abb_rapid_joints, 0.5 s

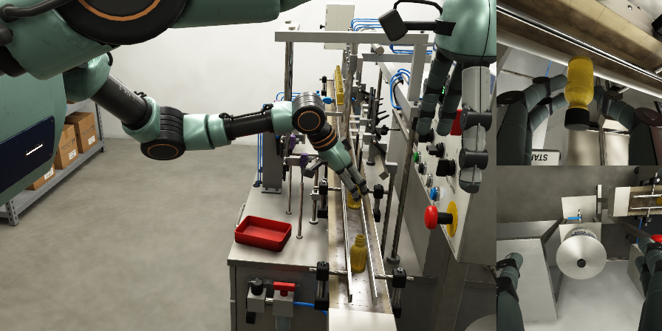R joints 105 -23 5 6 -109 -66, 634 11 593, 0 0 -100, 0 100 0, 126, tips 0 -75 146, 12 74 147, -12 74 147. L joints 16 42 86 29 -72 -68, 597 539 280, 50 22 -84, -41 91 0, 26, tips 0 23 145, 12 -21 147, -12 -20 146. Torso joints 830. Camera 498 -450 759, -14 91 -40, 99 15 0
T_ROB_R: MoveAbsJ [105.3,-22.7,4.6,6.2,-108.8,-66.0], vmax, fine, tool0;
T_ROB_R: g_MoveTo 126.1;
T_ROB_R: Set_thumb [0.0,-74.9,145.6];
T_ROB_R: Set_index [11.5,73.6,146.7];
T_ROB_R: Set_middle [-11.5,73.6,146.7];
T_ROB_L: MoveAbsJ [16.3,41.8,86.2,29.0,-72.4,-68.0], vmax, fine, tool0;
T_ROB_L: g_MoveTo 25.9;
T_ROB_L: Set_thumb [0.0,22.6,145.3];
T_ROB_L: Set_index [11.5,-21.2,147.0];
T_ROB_L: Set_middle [-11.5,-19.6,146.2];
Set_torso [829.8];

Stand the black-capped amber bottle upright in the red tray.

T_ROB_R: MoveAbsJ [105.3,-22.7,4.7,6.1,-108.8,-66.0], vmax, fine, tool0;
T_ROB_L: MoveAbsJ [-4.5,62.7,104.6,36.4,-71.2,-36.6], vmax, fine, tool0;
T_ROB_L: g_MoveTo 10.5;
T_ROB_L: Set_thumb [0.0,8.5,140.4];
T_ROB_L: Set_index [11.5,-9.2,143.0];
T_ROB_L: Set_middle [-11.5,-10.6,143.2];
